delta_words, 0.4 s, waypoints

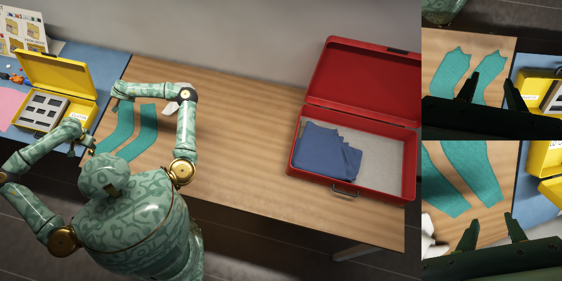R -449 1301 879, -22 89 40, -95 -29 10, 49. L -585 1295 617, -5 99 11, -92 -9 39, 49. Base. Camera 1457, -2 90 44, 100 2 0

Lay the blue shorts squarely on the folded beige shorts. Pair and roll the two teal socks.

R left 30 down 50 away 30 tipaway 1 ccw 3 tipright 7 close 4 L left 10 down 50 away 20 tipleft 1 open 1 B500500500
